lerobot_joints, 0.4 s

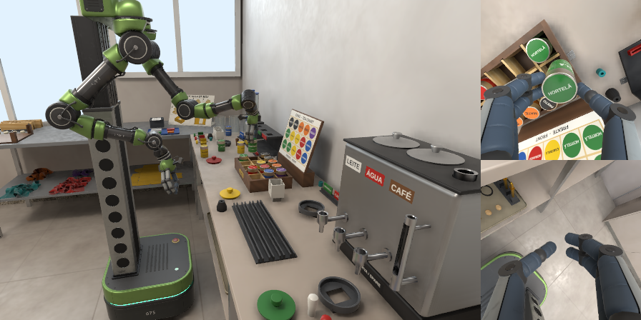R joints -4 -56 130 -3 -49 114, 175 -305 822, 14 -61 -78, -50 -72 48, 12, tips 0 -15 146, 12 14 147, -12 14 147. L joints -31 33 75 -41 -99 -107, 615 -16 950, 0 1 -100, 61 79 1, 40, tips 0 28 145, 12 -29 146, -12 -29 147. Torso joints 659. Base. Camera 202 -1442 1358, 22 92 -34, 97 -23 0
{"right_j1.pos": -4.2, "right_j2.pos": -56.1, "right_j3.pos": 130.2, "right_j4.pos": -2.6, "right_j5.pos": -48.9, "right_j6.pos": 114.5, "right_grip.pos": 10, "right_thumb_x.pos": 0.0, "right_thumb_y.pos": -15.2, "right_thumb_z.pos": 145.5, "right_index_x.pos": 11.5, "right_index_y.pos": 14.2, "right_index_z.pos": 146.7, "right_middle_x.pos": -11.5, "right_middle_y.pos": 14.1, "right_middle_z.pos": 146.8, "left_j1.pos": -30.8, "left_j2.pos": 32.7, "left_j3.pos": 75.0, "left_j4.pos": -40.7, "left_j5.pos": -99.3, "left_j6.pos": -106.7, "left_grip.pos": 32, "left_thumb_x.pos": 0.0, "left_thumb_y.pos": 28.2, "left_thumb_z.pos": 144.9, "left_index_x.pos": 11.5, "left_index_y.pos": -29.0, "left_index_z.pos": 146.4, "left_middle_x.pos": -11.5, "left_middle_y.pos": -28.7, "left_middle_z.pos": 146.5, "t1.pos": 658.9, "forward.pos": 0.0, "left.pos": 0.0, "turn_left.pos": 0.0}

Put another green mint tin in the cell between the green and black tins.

{"right_j1.pos": -4.4, "right_j2.pos": -56.2, "right_j3.pos": 130.2, "right_j4.pos": -2.7, "right_j5.pos": -48.9, "right_j6.pos": 114.7, "right_grip.pos": 9, "right_thumb_x.pos": 0.0, "right_thumb_y.pos": -14.7, "right_thumb_z.pos": 145.0, "right_index_x.pos": 11.5, "right_index_y.pos": 13.5, "right_index_z.pos": 146.6, "right_middle_x.pos": -11.5, "right_middle_y.pos": 14.0, "right_middle_z.pos": 146.9, "left_j1.pos": -32.0, "left_j2.pos": 35.1, "left_j3.pos": 70.9, "left_j4.pos": -40.5, "left_j5.pos": -98.4, "left_j6.pos": -104.6, "left_grip.pos": 20, "left_thumb_x.pos": 0.0, "left_thumb_y.pos": 13.8, "left_thumb_z.pos": 141.1, "left_index_x.pos": 11.5, "left_index_y.pos": -16.2, "left_index_z.pos": 143.4, "left_middle_x.pos": -11.5, "left_middle_y.pos": -15.9, "left_middle_z.pos": 143.5, "t1.pos": 658.9, "forward.pos": 0.0, "left.pos": 0.1, "turn_left.pos": 0.0}
